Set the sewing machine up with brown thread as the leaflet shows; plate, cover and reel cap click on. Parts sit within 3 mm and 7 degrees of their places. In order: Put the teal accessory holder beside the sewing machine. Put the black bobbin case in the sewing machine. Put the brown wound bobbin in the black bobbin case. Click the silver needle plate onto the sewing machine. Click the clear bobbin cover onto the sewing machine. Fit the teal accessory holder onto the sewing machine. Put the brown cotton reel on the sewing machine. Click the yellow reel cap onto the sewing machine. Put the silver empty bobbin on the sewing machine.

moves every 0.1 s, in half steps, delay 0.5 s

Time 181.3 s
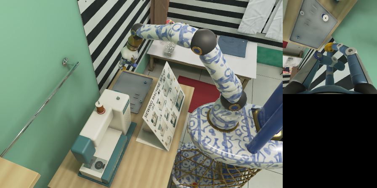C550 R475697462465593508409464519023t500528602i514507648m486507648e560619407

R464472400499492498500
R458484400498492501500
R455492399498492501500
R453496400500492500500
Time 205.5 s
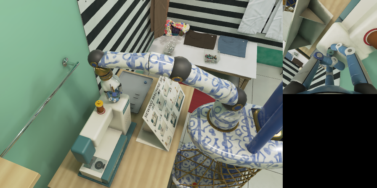C550 R470702411523597500404523517024t500529603i512504646m483508648e535641396

Rt500500501i502502500m498502500
Ri502503500m498502500
Rm498502500
Ri502503500m498502500
Rt500500499i502502500m498502500
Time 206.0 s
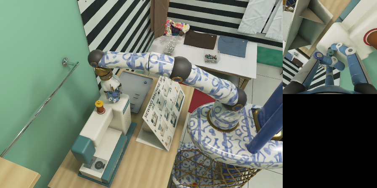C550 R470702411523597500404523517026t500528602i514505646m481509648e535641396

Ri503502500
Ri503502500m498502499
Ri503502500m498502499
Ri503502500m498502499
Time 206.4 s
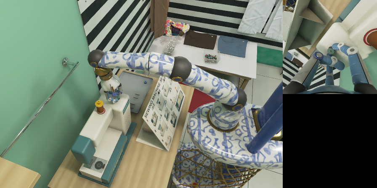C550 R470702411523597500404523517030t500528603i516508646m479511648e535641396

Rt500489521i498499501m506497500
R500494500t500453543i502501501m502499500
R501486502t500444539i507504500m496502499
R501476502t500456521i512507500m489506500
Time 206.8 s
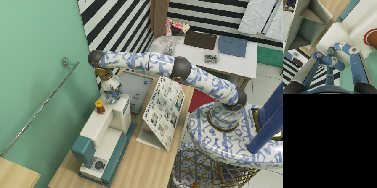C550 R470702411523597500404523517035t500528602i519511646m477513647e535641396

R501468502501500502500t500472505i513508500m487507500
R505468502501502508500
R512470504501502519500t500492500
R523460509504504533500t500496501
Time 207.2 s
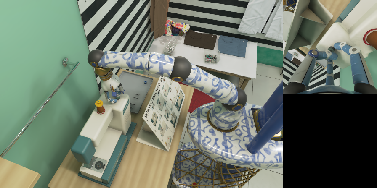C550 R470701411523597500404523517024t500490641i521512647m478513647e535641396

R534450515506506543500
R549448526508506548500t500499500
R558452536508506550500
R566458543510506550500
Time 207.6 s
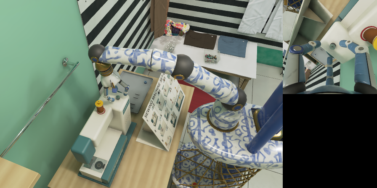C550 R471694412517599501403516518061t500462646i534519647m466519647e540635395

R569462546512506549500
R566466543511504545500
R558472540509504540500
R541480529507504529500
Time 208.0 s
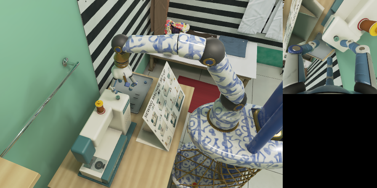C550 R479684417483598505404482522063t500461647i534520647m465520647e567614394

R525488516505502518500
R512494508503502507500
hold
hold
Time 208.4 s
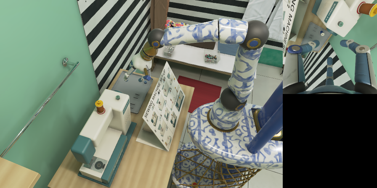C550 R491677427452587513416450523064t500460646i534520647m465520647e599606402

hold
hold
hold
hold
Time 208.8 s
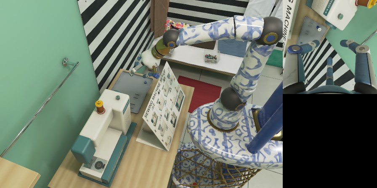C550 R495675429445582515421442523064t500460646i534520647m465520647e607606404

hold
hold
hold
hold
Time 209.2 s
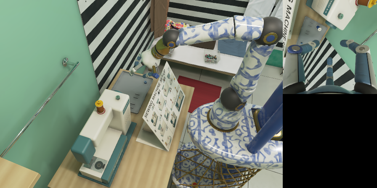C550 R495675429445582516421443523064t500460646i534520647m465520647e607606404

hold
hold
hold
hold
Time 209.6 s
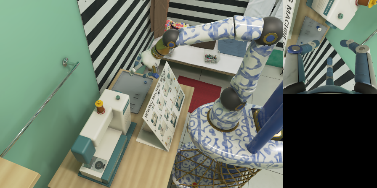C550 R495675429445582516421443523064t500460646i534520647m465520647e607606404

done
